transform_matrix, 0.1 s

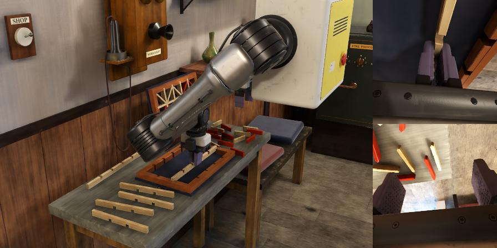R 371 -470 133, 0 0 -100, 0 -100 0, 94. L 350 -15 37, 0 0 -100, -100 -1 0, 8. Camera -315 1119 668, 49 -80 -35, -85 -53 -1
right matrix: 1.000 0.001 0.000 0.371 0.001 -1.000 -0.001 -0.470 0.000 0.001 -1.000 0.133; gripper: 0.094
left matrix: 0.005 -1.000 0.005 0.350 -1.000 -0.005 -0.002 -0.015 0.002 -0.005 -1.000 0.037; gripper: 0.008

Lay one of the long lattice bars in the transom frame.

right matrix: 1.000 0.000 0.000 0.370 0.000 -1.000 -0.001 -0.470 0.000 0.001 -1.000 0.133
left matrix: 0.005 -1.000 0.005 0.349 -1.000 -0.005 -0.002 -0.013 0.002 -0.005 -1.000 0.024; gripper: 0.000
